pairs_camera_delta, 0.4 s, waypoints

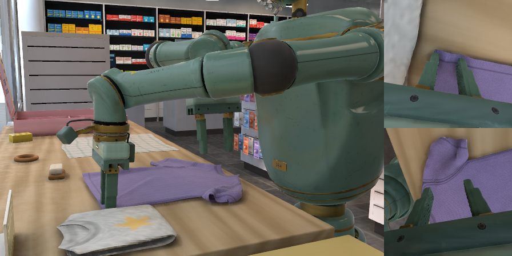R 52 42 828, 6 100 0, -92 6 -39, 49. L -162 141 739, -6 99 13, -42 -14 90, 28. Base. Camera 267, 1 -99 -15

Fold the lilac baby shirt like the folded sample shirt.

R: position x=+24 y=+50 z=-30 rotation rx=-4.2 ry=+0.2 rz=-1.7 grip=-3 | L: position x=+0 y=+1 z=+0 | base forward=+0 left=+0 turn_left=+0.0
